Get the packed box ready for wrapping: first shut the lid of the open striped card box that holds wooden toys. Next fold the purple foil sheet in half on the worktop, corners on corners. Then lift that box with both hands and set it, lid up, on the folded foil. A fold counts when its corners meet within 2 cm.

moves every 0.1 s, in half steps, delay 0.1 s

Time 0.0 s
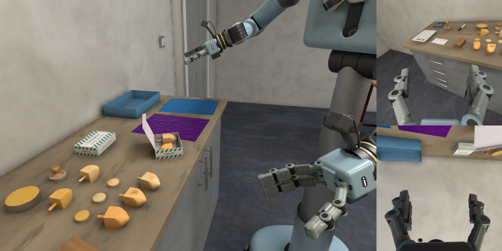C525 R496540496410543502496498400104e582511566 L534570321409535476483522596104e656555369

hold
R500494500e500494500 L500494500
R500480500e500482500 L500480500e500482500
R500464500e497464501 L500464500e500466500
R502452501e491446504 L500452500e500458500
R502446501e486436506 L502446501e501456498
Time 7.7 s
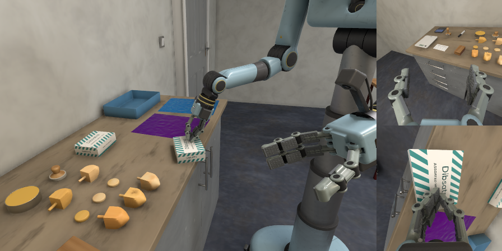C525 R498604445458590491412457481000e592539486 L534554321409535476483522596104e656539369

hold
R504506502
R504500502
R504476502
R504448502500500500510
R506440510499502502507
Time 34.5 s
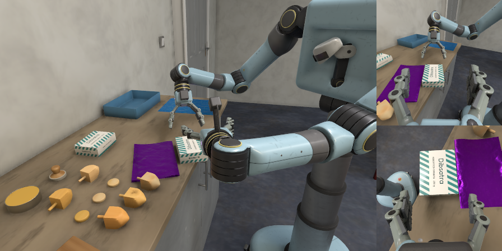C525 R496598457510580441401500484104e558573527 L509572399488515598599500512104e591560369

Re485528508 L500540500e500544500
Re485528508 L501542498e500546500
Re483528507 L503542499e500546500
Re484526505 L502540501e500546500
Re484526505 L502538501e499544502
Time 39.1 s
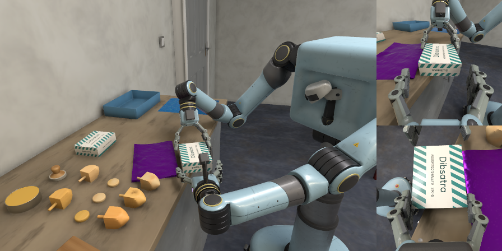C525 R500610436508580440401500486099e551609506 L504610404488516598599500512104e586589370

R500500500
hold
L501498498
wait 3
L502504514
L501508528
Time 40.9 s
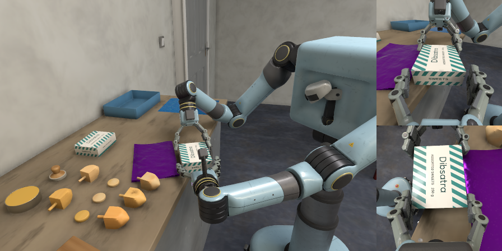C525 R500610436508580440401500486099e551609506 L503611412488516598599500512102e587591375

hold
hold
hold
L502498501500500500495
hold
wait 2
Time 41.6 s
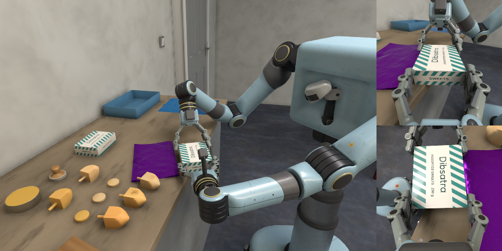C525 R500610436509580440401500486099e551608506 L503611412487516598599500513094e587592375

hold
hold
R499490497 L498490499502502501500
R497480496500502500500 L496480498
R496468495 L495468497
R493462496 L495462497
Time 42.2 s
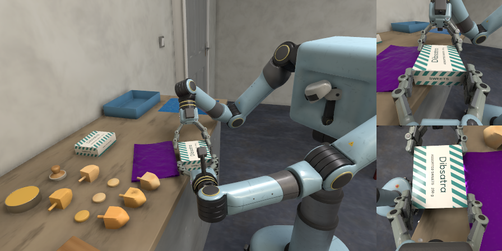C525 R500608436508580441401500486099e550608506 L503609412488515598599500512094e586590375

R488458498 L490458497
R481460497500498500500 L486460497500498500500
R472466497498494499500 L480464499500494500500
R466472496498492499500 L474468498497492501500
R457478496496490500500 L467474499496490500500
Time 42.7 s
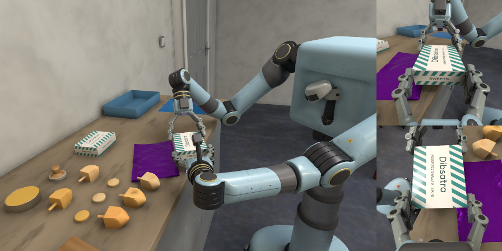C525 R494598435511579440402500482099e541601501 L497598411484516597599500516094e584587375

R451486495494490499500 L463480497494488499500
R449496494492488498500 L461488498494486499500
R448502495492488498500 L460496499491486500500
R448510495489490499500 L460502499489488499500
R451518495488490498500 L460508499488488498500
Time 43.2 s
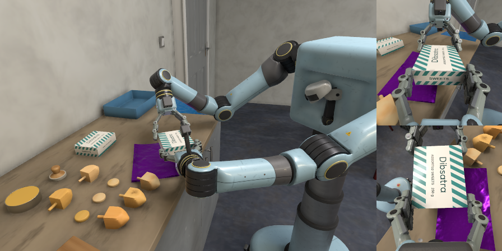C525 R481597434520575437404500471099e534594496 L488596411474523594596499527094e581582374

R457526496488492496500 L464512499486488497500
R461528498488494496500 L469516499486490497500
R470530498490496497500 L473520500488492498500
R478532500493496496500 L479522501488494496500
R486530502495498497500 L488522501490494497500
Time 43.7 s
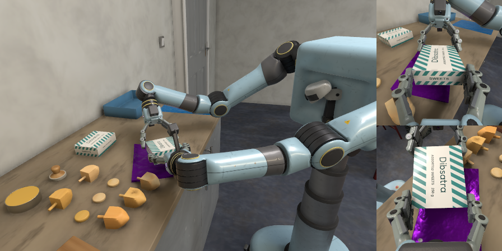C525 R471604433528566431407500463099e529588492 L479600411468534588594500535094e576573374

R492524503495500497500 L493518501494496499500
R498518504 L497516501496498500500
R499512502498502499500 L498512499
R500508500
hold
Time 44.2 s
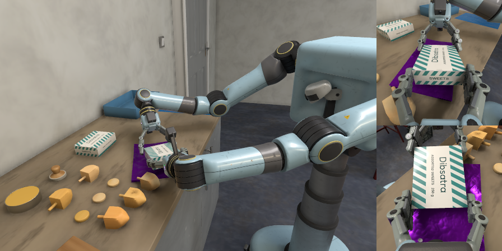C525 R469610433530563428408500461099e528587492 L478605411467538586593500536094e575569374

hold
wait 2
L500500500500498500510
hold
R502500501 L500500500
hold
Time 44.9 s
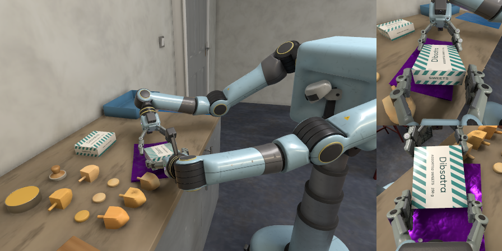C525 R469610433530563428408500462099e528587491 L478605411466538586593500537104e575570374

hold
hold
L500500500
hold
R500502500502500501500 L503496495
R500502500504500502500 L508488484
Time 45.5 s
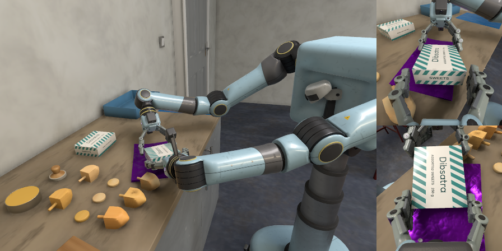C525 R469610433529563428408500462099e529587492 L478605411466538586593500537104e575570374

R501502498508500502500 L513480471
R501502498512502504500 L517474464
R499502502513506505500 L525466461
R497500505513508505500 L538460461500498500500
R496500507513510505500 L552454469500494500500
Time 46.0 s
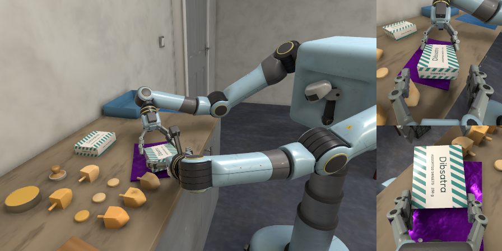C525 R469610433526570433407500464099e529588491 L481599403465538586593500537104e579578372

R495500506512512504500 L565452475500492500500
R495500506510514503500 L571450476502492501500
R495500509510512503500 L571450476502492501500
R496502507508510502500 L571450476502492501500
R498502504506506501500 L571450476500492500500
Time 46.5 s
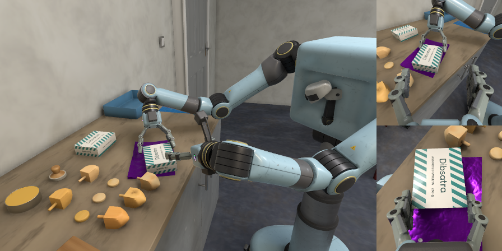C525 R468610435517577438403500474099e531590492 L497587395458539582589501545104e590595375

R500502500506504501500 L555460481501494498500
R500504500 L527480492
R500504500502500501500
hold
hold
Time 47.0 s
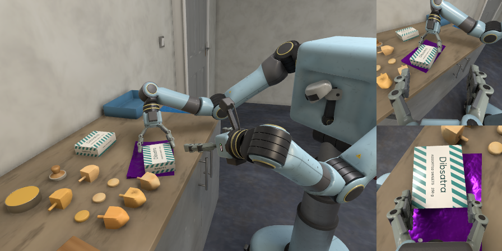C525 R467610435514580441403500477099e531590491 L508579391454539580587500550104e594600374

hold
R500502500500500500510
R500500500
hold
hold
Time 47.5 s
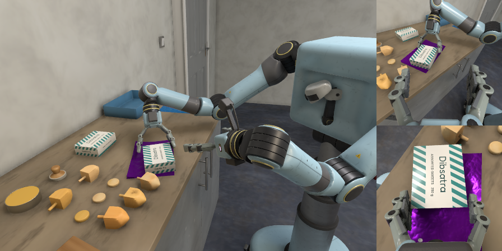C525 R467611435514580441403500477104e531590491 L508579391455538580587500549104e594600374

R501494503
R499490506
R497478514
R495468522
R495462531500502500500
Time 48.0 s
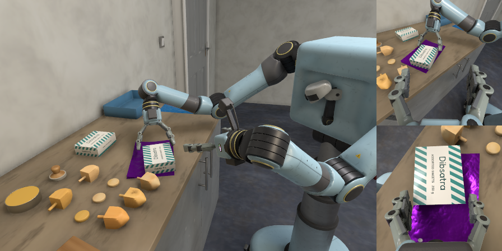C525 R467608437514580441403500477104e530590492 L508579391455538580587500549104e594600373

R498458539500506500500
R498452551500510500500
R500448561500514500500
R501446566500516500500
R501448568498516499500
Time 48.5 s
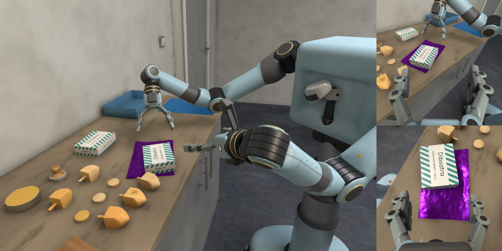C525 R466596450508580441401500486104e529586502 L508579391455538580587500549104e594600373

R501448568498516499500
R501450564500514500500
R502468539500510500500
hold
R501500498
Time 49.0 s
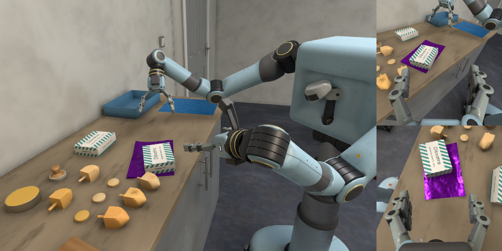C525 R466585464501580440400500498104e530581518 L508579391455538580587500549104e594600373

hold
R500498500
hold
hold
hold
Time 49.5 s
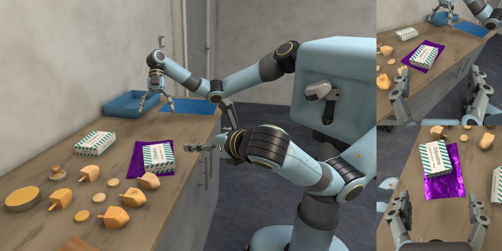C525 R466585464501580440400500498104e530581517 L508579391455538580587500549104e594600374

hold
hold
hold
hold
hold
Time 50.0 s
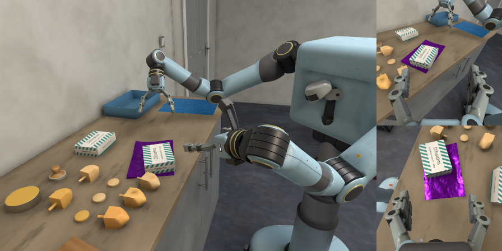C525 R466585464501580440400500498104e530581517 L508579391455538580587500549104e594600374

done
